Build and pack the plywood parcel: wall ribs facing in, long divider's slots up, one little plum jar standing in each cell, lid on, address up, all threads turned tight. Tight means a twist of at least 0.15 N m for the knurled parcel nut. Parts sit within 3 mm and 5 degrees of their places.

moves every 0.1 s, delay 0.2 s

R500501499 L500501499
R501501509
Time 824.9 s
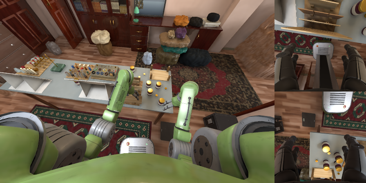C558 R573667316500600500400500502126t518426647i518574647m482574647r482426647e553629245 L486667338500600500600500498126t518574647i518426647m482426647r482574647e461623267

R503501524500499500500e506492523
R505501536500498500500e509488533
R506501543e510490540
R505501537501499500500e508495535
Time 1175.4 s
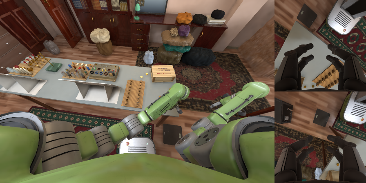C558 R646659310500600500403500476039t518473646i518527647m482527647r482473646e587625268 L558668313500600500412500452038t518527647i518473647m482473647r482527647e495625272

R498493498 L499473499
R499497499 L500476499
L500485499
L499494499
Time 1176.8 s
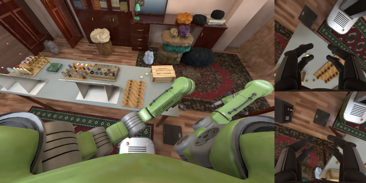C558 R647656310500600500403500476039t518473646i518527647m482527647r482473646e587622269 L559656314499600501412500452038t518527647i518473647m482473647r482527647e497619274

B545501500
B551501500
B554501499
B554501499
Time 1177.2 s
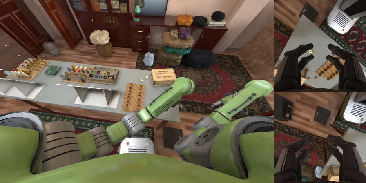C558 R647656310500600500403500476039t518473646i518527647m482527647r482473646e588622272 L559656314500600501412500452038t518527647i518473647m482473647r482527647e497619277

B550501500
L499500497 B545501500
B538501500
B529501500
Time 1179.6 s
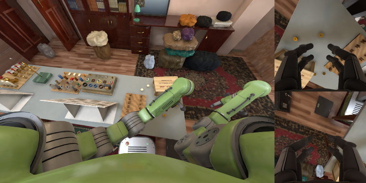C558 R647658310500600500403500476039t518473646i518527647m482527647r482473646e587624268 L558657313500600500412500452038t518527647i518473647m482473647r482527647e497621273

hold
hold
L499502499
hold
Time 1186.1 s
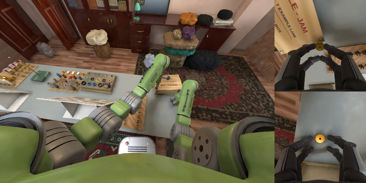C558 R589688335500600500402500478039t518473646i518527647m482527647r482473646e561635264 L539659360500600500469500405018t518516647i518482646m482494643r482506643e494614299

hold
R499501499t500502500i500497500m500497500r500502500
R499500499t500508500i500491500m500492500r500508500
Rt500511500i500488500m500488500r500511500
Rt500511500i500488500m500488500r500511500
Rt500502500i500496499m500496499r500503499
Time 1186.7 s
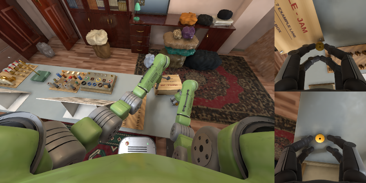C558 R589688335500600500402500478033t518476646i518524647m482524647r482475646e561635264 L539659360500600500469500405018t518516647i518482646m482494643r482506643e494614299

R499499499t500505498i500491496m500493497r500507497 L499500499
R500492499t500510495i500484493m500488494r500512494
R500481500t500512495i500483493m500486494r500514494
R499465500t500513495i500482493m500489496r500511496
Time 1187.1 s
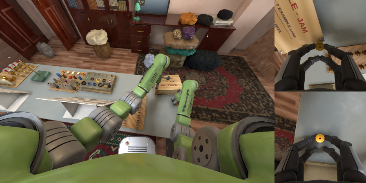C558 R589687335500600500402500478020t518482647i518517647m482514646r482485645e560635264 L539659360500600500469500405018t518516647i518482646m482494643r482506643e494614299

R499452500500499500500
R499445502500495500500
R500447506500489500500e505463513 Le501499501
R502459514500476500500e506462519 Le501500501
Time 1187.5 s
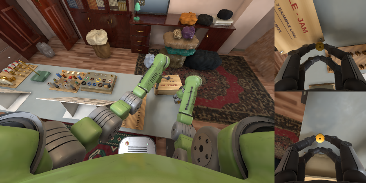C558 R589671335500600500403500477018t518483646i518517646m482505643r482493642e561627266 L539659360500600500469500405018t518516647i518482646m482494643r482506643e494614299

R503475523499463500500e508470526
R503487530499453500500e509480531
R504493534500447500500e509487533
R504498533501445500500
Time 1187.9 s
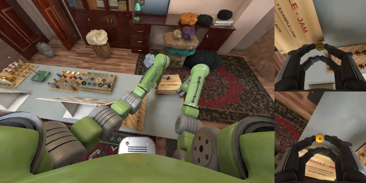C558 R590657343500600500419500441018t518483646i518517646m482505643r482493642e564616275 L539659360500600500469500405018t518516647i518482646m482494643r482506643e494614300

R504500531501448500500
R502503524501459500500
R501507516501472499500
R500508507501486499500
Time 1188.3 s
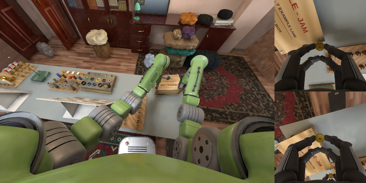C559 R592656354499600499473499404018t518483646i518517646m482505643r482493642e567614284 L539659360500600500469500405018t518516647i518482646m482494643r482506643e494614299

R499506502
R499504499501499500500
hold
hold
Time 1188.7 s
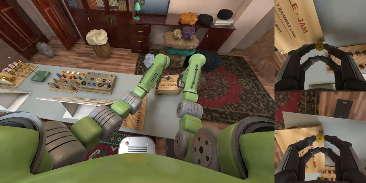C559 R593658359500600499499499400018t518483646i518517646m482505643r482493642e568616289 L539659360500600500469500405018t518516647i518482646m482494643r482506643e494614299

hold
R506502496501481500500 L505502493500480500500
R512505493501464500500 L510504488500464500500
R511507493500466499500 L508506489500470500500
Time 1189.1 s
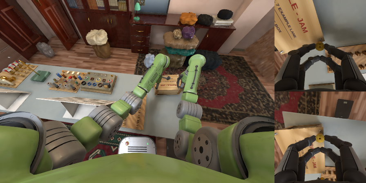C558 R593659359500600500501500400018t518483646i518517646m482505643r482493642e568617288 L539659360500600500471500404018t518516647i518482646m482494643r482506643e495614299

R505507495500480499500 L503507494501486500500
R500506498500491500500 L499507498
R498505499 L498506499500499499500
R498505499 L498505500
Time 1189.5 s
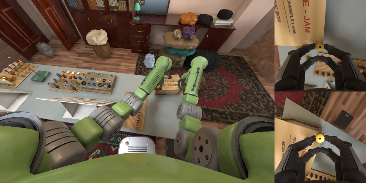C558 R596661357500600500539500408018t518483646i518517646m482505643r482493642e569620288 L542661357500600500506500400018t518516647i518482646m482494643r482506643e495616297

R498506499 L498507499500500500500
R498506499
hold
hold
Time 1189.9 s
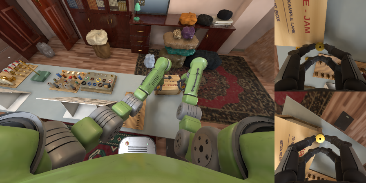C558 R597662358500600501541500409018t518483646i518517646m482505643r482493642e570621288 L543662357501600501507501400018t519516647i518482646m482494643r482506643e495616298

R498503499 L498503500
R498501499 L498500500
R498499499 L499496500
R498498499500500500500 L499495499
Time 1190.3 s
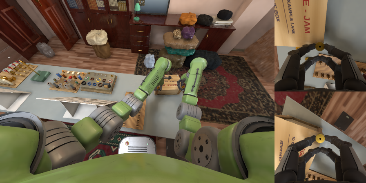C558 R597662358500600500541500409018t518483646i518517646m482505643r482493642e569621288 L542663357500600500507500400018t519516647i518482646m482494643r482506643e495616298

R499496499
L499498498
hold
hold
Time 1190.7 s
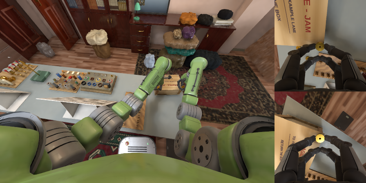C558 R596661357500600500541500409018t518483646i518517646m482505643r482493642e569620287 L542661357500600500507500400018t519516647i518482646m482494643r482506643e495616297

hold
L498501499
R498500499
R498501499
L498501499
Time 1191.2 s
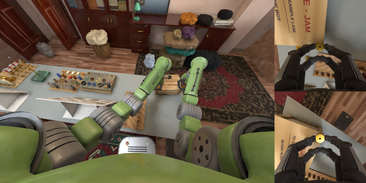C558 R596661357500600500541500409018t518483646i518517646m482505643r482493642e569620287 L542661357500600500507500400018t519516647i518482646m482494643r482506643e495616297

R499501499
hold
hold
hold
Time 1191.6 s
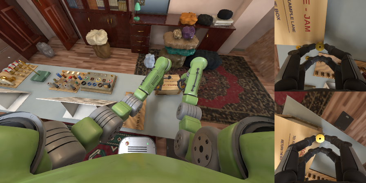C558 R596661357500600500541500409018t518483646i518517646m482505643r482493642e569620287 L542661357500600500507500400018t519516647i518482646m482494643r482506643e495616297

R500501499
L500501498
R500501499
R499502499 L499502499
R499502499 L499502499
R499503499 L499503499
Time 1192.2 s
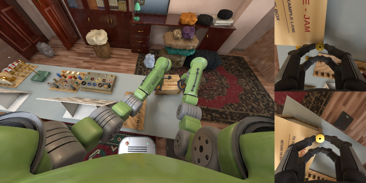C558 R596662357500600500541500409018t518483646i518517646m482505643r482493642e569621287 L542662356500600500507500400018t519516647i518482646m482494643r482506643e495616297

L499503499
R499502499 L499503499
R499502499 L499502499
L499502499
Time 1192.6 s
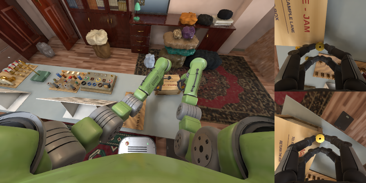C558 R596663357500600500541500409018t518483646i518517646m482505643r482493642e569621287 L542663357500600500507500400018t519516647i518482646m482494643r482506643e495616297

R499502499
hold
hold
R499500502500525500500 L499500503500525500500
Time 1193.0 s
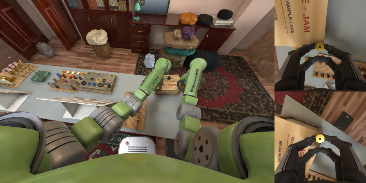C558 R596663357500600500541500409018t518483646i518517646m482505643r482493642e569621287 L542663357500600500507500400018t519515647i518482647m482494643r482506643e495617297

R498500506500550500500 L500500506500550500500t500486494i501519493
R499500508500562500500 L502500508500562500500
R501500508500562500500 L503500507500562500500
R503500507501563500500 L505500506500563500500
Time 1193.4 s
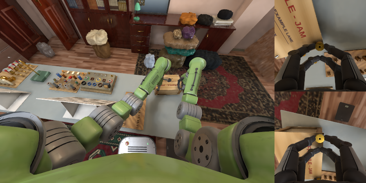C558 R596663360500600500487500401018t518483646i518516646m482505643r482493642e569618289 L543663359500600500453500412018t519515647i518481647m482494643r482506643e496614299

R505500506501563500500e504490509 L507500505500563500500
R507500505500563500500 L508500502500563500500
R508500503500563500500t501514495i500483494 L509500500500563499500i501520492
R508500501500563500500 L509500498500563499500
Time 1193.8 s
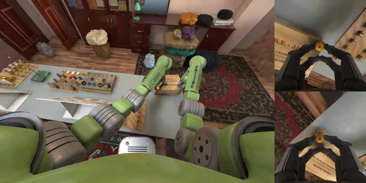C559 R598664363500600500414500448018t518483646i518517646m482505643r482493642e571614291 L545664362499600500402499481018t519515647i518481647m482494643r482506643e498609301

R508500499500563500500 L508500496500563500500
R508500496500563500500 L507500494501563500500
R507501495500563499500 L506500492500563499500
R506501493500563499500 L504500490500563499500
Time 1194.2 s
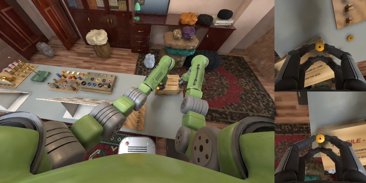C559 R602664363499600500406500534018t519484646i518517647m482505643r482493642e572609291 L549664361500600500424500565018t519515647i518481647m482494643r482506643e500606301

R504500491500563500500 L503500489500563500500
R503500490501563500500 L501500489500563500500
R501501490500563500500 L498500489500563500500
R499501490500563500500e499495495 L496500489500563500500i501521492e499502497
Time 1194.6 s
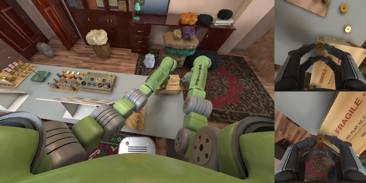C559 R604664360500600500469500595018t519484646i518517647m482505643r482493642e572605289 L551664357500600500504500600018t519515647i518481647m482494643r482506643e500607299

R497500490500563500500 L494500490500563500500
R495500491500563500500 L492500492500563500500i501520492
R493501492500563500500 L491500493500563500500
R492500493500562500500e496506496 L490500495500562500500
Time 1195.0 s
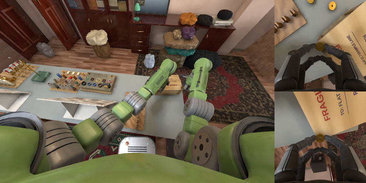C558 R604664357500600500555500584018t519483646i518517647m482505643r482493642e571603286 L549664354500600500581500559018t519515647i518482647m482494643r482506643e498610296

R491500495500563500500 L489500497500562500500
R490501497500563500500 L489500500500563500500i501520492
R490500499500563500500e497497500 L489500502500563500500i501520492
R490501501500563500500 L490500504500563500500i501520492
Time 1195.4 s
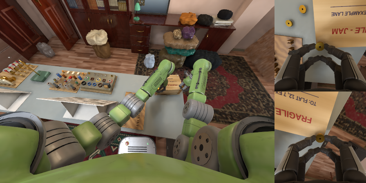C558 R601664355500600501600500510018t519483646i518517647m482505643r482493642e569603283 L546664353500600500597500474018t519515647i518482647m482494643r482506643e496611294

R491501503500559500500e498501504 L492500505500559500500i501520492
R494500502500539500500 L495500503500538500500i501520492
L498500501500515500500i501520492
R499501499500503500500 L499500499i502520492
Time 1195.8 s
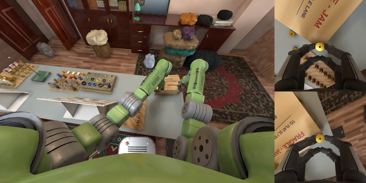C558 R598664356500600500579500438018t519483646i518517647m482505643r482493642e568604284 L543664355500600500552500415018t519515647i518482647m482494643r482506643e494609295

Li502520492
Li502520492
R500500499t500510496i501486495m500495498r500505498 Lt500490496i501515494m500506497r500494497
R500499499500498500500t500503499i500495499m500498500r500502500 L499499499500498500500t500496499i500505499m500502499r500498499
R500498498500495500500t500499500i500501500m500501500r500499500 L499499500500496500500t500501500i500499500m500499500r500501500
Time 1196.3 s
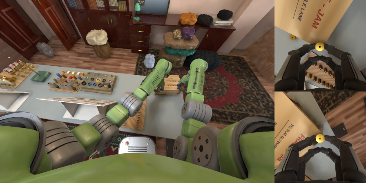C558 R598664356500600500577500436018t519483646i518517647m482505643r482493642e568604284 L543664355500600500550500413018t519515647i518482647m482494643r482506643e494609295

R500498498500491500500t500499500i500501500m500501500r500499500 L499498499500491500500t500501500i500499500m500499500r500501500
R501497498500485500500t500499500i500502500m500502500r500498500 L500497498501485500500t500501500i500498500m500498500r500502500
R504497497500468500500t500498500i500502500m500502500r500498500 L502497496501468500500t500501499i500498500m500498500r500502500
R506497496500451500500t500495500i500505500m500508501r500492501 L504498494500452500500t500504499i500495500m500492501r500508501e503498500
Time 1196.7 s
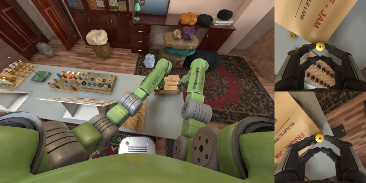C558 R598664355500600500583500444022t519481647i518519647m482507643r482492643e568604283 L543663355500600500558500418022t519518647i518480647m482492643r482507643e494609295

R508498497500442500500t500494499m500512502r500490502 L506498495500444500500t500506498m500489502r500512502e505496500
R508500499500441500500t500497500m500512503r500489503 L508499496500442500500t500504499i500498499m500489502r500512502
R508500502500441500500t500500499m500509502r500492502 L508501498500442500500m500492502r500509502
R507500504500440500500t500501500 L508500500501441500500t500499501i500501500m500495502
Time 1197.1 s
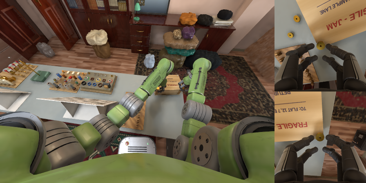C558 R601661355500600500600500509032t519475647i518523647m482516645r482484644e570605284 L545661353500600500596500472032t519524646i518476647m482484644r482516645e495608295

R506500505500440500500m500503501r500497501 L507501501501442500500
R504500505500440500500 L507500503500441499500
R502500507500441500500 L506500505500441499500m500499500
R501501507500441500500 L504500506500442500500
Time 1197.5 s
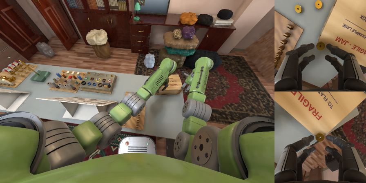C558 R604661357500600500550500587032t519476646i518524647m482523647r482477646e572609287 L549661354500600500579500561031t519523647i518476647m482477647r482523646e498609296

R500500508501440500500 L503500506500442500500
R498500508501440500500 L501500507500441500500r500501500
R495500507500441500500 L499500508501442500500
R494500506500440499500 L497500508501441500500
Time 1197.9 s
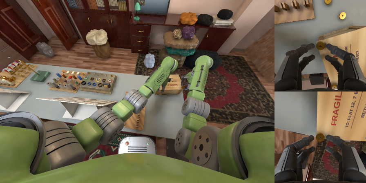C558 R605661360500600500478500598032t519476646i518524647m482523647r482477647e573610289 L551661356500600500519500598031t519523647i518477647m482477647r482523646e500607298

R493500505501440499500 L495500507500442500500
R491500504500440500500e499512507 L494500506500442500500e500494505
R490500502500441500500 L493500504500442500500
R490500500500441500500 L492501503500441500500
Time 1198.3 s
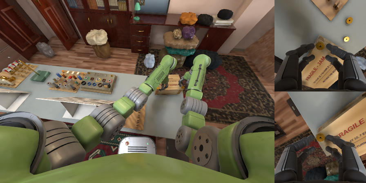C558 R602661363500600500408500538032t519476646i518524647m482523647r482477647e573614293 L550661360500600500432500573031t519523647i518477647m482477647r482523646e500605301

R490500498500441500500 L490500502501441500500
R491500497500440500500 L489500500501442500500
R491500494500440500500 L490500498500441500500
R492500493500440500500 L491500496500441500500
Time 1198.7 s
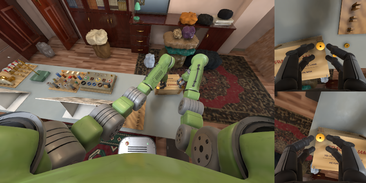C559 R598661363500600500410500456032t519476646i518524647m482523647r482477647e571618293 L546661362500600500400500499031t519523647i518477647m482477647r482523646e498607301

R494500492500441500500 L491500495500442500500
R495501491500441500500 L492501493500442500500
R497503490500441500500 L493503492500442500500
R499505490500444500500 L495505491500446500500
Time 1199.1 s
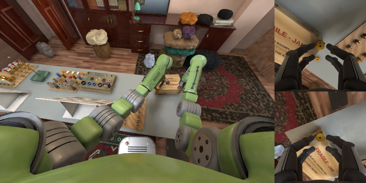C558 R596661360500600500474500403032t519476646i518524647m482523647r482477647e570622291 L543661360500600500434500425031t519523647i518477647m482477647r482524646e496611300

R500504494500464500500 L497505494500465500500
R500502497500486500500 L499502497500486500500
R499500499500498500500
L499500499500500500500
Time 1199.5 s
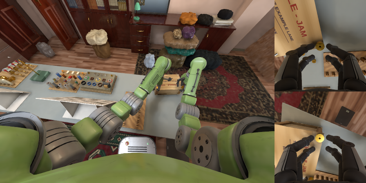C558 R596662358500600500526500404032t519476646i518524647m482523647r482477647e570625289 L542662358500600500480500402031t519523647i518477647m482477647r482524646e495614298

hold
hold
R498500500500501500500t500502500i500496499m500497500r500503500 L499500499500501500500t500497500i500503500m500503500r500498500
R498501500500502500500t500505500i500494499m500494500r500505500 L499501500500502500500t500494500i500506500m500505500r500496500
Ri500494500r500505500
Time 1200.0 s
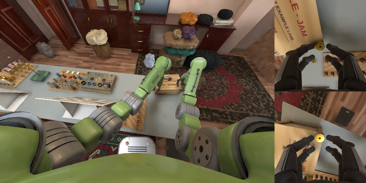C558 R596662358500600500526500404031t519477646i518523647m482523647r482477647e570625289 L542662358500600500480500402030t519523647i518477647m482477646r482523646e495614298

Rt500505500i500495500m500494500r500505500 Lt500494500i500506500m500505500r500496500
Rt500505500i500495500r500505500 Lt500499499m500505500r500496500
R499500500500504500500t500501500i500498499m500498499r500501500 L499500499501504499500i500501499r500496500
R499500503500524500500t500508497i500486495m500488495r500512496 L500500502501524499500t500498499i500503499m500501500r500499500
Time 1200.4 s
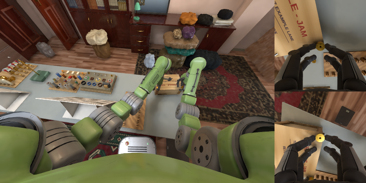C558 R596662358500600500525500403021t519482647i518518647m482516647r482483647e570625289 L542662358500600500478500402021t519518647i518482648m482483647r482518646e495614298

R499500506500546500500t500516493i500476489m500478489r500521490 L502500505500546500500t500489497i500514495m500510496r500490497
R500500508500558499500t500516493i500475489m500479490r500521490 L504500507500558501500t500483493i500525489m500520490r500481491
R502500508500562499500t500516493i500477490m500487494r500512494 L506500506500561500500t500480492i500529486m500523488r500477489
R504500507501563500500t500514494i500479491m500490496r500510495 L507500503500562500500t499483493i500525489m500512494r500488494
